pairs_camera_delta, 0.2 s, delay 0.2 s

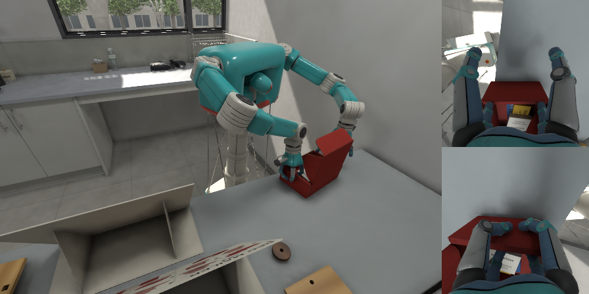R 295 129 838, 9 90 43, 20 -44 87, 11, tips 0 -15 120, 16 0 120, 0 10 118, -10 0 119. L 529 26 931, -2 83 55, 98 12 -14, 126, tips 0 73 123, 73 0 123, 0 -73 123, -73 0 123. Base. Camera 630, 0 -82 -57

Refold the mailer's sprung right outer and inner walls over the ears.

R: position x=-1 y=+5 z=+1 rotation rx=-0.1 ry=+0.1 rz=+0.2 grip=-11 thumb thumb_x=+0 thumb_y=+13 thumb_z=-8 index index_x=-21 index_y=-3 index_z=-13 middle middle_x=+0 middle_y=-17 middle_z=-12 ring ring_x=+17 ring_y=-3 ring_z=-11 | L: position x=+0 y=+9 z=+10 rotation rx=+1.5 ry=+1.1 rz=-1.7 grip=-9 thumb thumb_x=+0 thumb_y=-1 thumb_z=+0 index index_x=+0 index_y=+0 index_z=+0 middle middle_x=+0 middle_y=+16 middle_z=+5 ring ring_x=+9 ring_y=+0 ring_z=+3 | base forward=+0 left=+0 turn_left=+0.0
